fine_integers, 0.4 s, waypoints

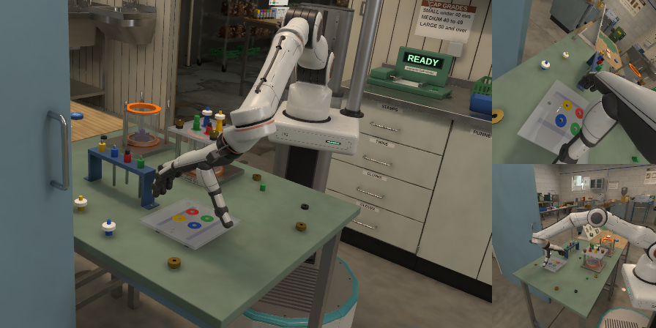R 726 -202 52, -1 0 -100, -38 -92 0, 136, tips 21 -42 159, 30 174 159, 6 174 160, -18 175 154, -41 170 127. Base. Camera 1745 91 611, -92 -16 -37, -21 97 11
72649,-20198,5223,30802,-6084,-139,13630,2147,-4229,15904,3040,17378,15860,556,17424,15987,-1765,17522,15410,-4133,17012,12670,0,0,0

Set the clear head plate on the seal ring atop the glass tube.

72845,-20156,4223,30801,-6085,-140,13630,2111,-4278,15839,2955,17359,15905,552,17424,16023,-1770,17530,15399,-4125,17017,12663,64,-1,1
